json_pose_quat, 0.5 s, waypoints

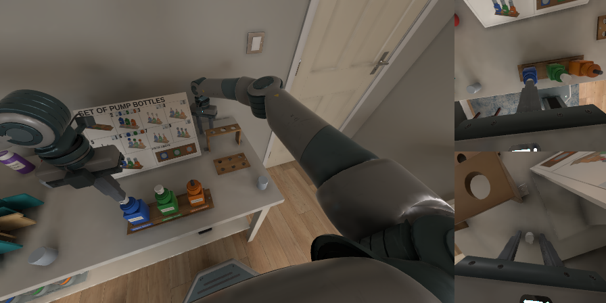R 816 -128 818, -1 0 -100, 52 85 0, 49. L 436 196 981, 0 0 -100, -1 -100 0, 0. Base. Camera 155 -25 1382, 64 -22 -74, -32 -95 1
{"right": {"position": [0.816, -0.128, 0.818], "rotation": [0.003, -0.272, -0.962, -0.001], "gripper": 0.049}, "left": {"position": [0.436, 0.196, 0.981], "rotation": [0.000, 1.000, -0.006, 0.000], "gripper": 0.000}, "base": [0.000, 0.000, 0.000]}

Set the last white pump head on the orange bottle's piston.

{"right": {"position": [0.818, -0.131, 0.820], "rotation": [0.001, -0.275, -0.961, -0.001]}, "left": {"position": [0.435, 0.196, 0.983], "rotation": [0.001, 1.000, -0.007, 0.001]}}
